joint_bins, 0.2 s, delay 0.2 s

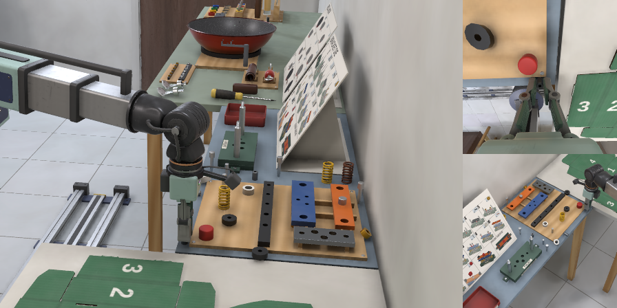R joints 18 86 93 93 0 -86 -17, 663 -200 828, 0 0 -100, -1 -100 0, 13. Torso joints 609. Camera 813 -1337 1487, -5 92 -39, 100 7 4

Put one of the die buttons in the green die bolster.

128 132 128 128 128 124 128 1 128
